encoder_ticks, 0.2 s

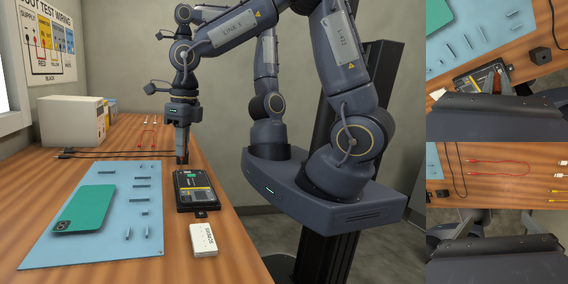R joints -5 -1 -13 91 -20 88 -8, 362 -361 1069, 0 0 -100, 0 -100 0, 110. L joints -60 43 -44 97 12 58 161, 432 21 901, 0 0 -100, -58 -82 0, 14. Torso joints 437. Camera 550 571 1085, -33 -90 -27, -94 32 7
1990,2032,1898,3081,1818,3047,1960,110,1361,2541,1548,3147,2183,2709,3877,14,437

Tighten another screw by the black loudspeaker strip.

1990,2032,1898,3081,1818,3047,1960,110,1361,2542,1548,3147,2183,2708,3878,0,437
